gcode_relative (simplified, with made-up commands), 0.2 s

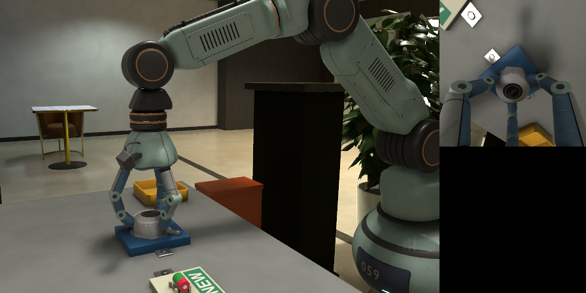R 567 -47 42, 0 0 -100, 37 -93 0, 51, tips 0 -33 146, 29 17 146, -30 16 146. Camera 743 545 270, -45 -87 -17, -89 46 0

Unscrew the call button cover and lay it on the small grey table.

G91 G1 X0.0 Y-0.1 Z0.3 A0.0 B0.0 C23.8 S36.5
